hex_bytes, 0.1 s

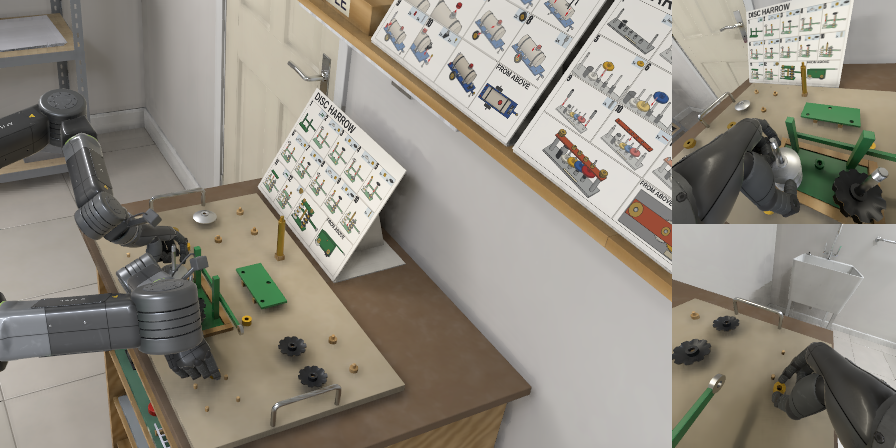R -127 1122 1124, 38 90 20, 47 -1 -89, 6, tips 15 31 124, 16 60 126, 7 45 63, -10 42 56, -22 42 51. L -231 1075 1348, 39 90 -16, -37 0 -93, 35, tips 15 -13 111, 15 -81 111, 6 -44 74, -10 -40 66, -21 -39 59. Base. Camera 1157, 5 56 82, 100 -9 0

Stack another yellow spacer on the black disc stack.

800800800800800800FFF800800800800800800800800800800800800800800800800800800800800800A32800800800800800800800800800800800800800800800800800800
